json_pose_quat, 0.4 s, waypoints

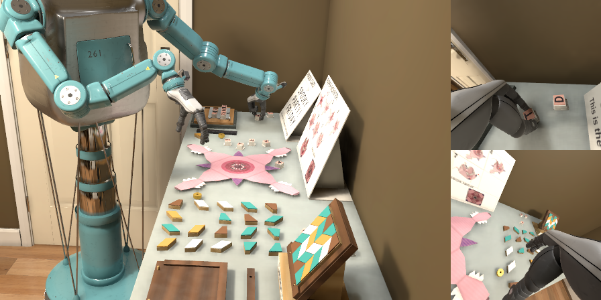R 478 51 197, 0 0 -100, 100 0 0, 96, tips 15 -12 123, 21 106 124, 4 106 125. L 144 735 18, 0 27 -96, 100 1 0, 9, tips 15 -29 124, 15 -63 125, 6 -44 69. Base. Camera 1551 -892 733, -65 66 -38, 70 71 3
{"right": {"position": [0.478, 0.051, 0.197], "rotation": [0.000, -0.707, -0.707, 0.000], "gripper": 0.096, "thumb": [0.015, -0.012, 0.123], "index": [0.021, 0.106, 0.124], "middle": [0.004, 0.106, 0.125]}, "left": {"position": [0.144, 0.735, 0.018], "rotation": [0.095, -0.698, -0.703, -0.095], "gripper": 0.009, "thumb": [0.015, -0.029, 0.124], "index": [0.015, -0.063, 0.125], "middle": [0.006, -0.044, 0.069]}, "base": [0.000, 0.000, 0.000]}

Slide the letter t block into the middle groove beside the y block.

{"left": {"position": [0.143, 0.735, 0.049], "rotation": [0.088, -0.732, -0.668, -0.098], "gripper": 0.000, "thumb": [0.016, -0.046, 0.119], "index": [0.017, -0.047, 0.120], "middle": [0.006, -0.044, 0.065]}}
